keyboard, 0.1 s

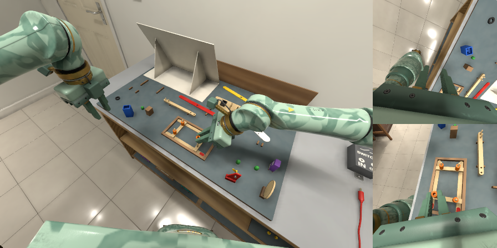R 49 423 272, -60 78 16, 26 0 97, 14. L -266 325 308, -1 100 1, 43 0 90, 30. Base. Camera 511, 0 78 62, 100 0 0

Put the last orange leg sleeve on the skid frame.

R> f1 s1 x14
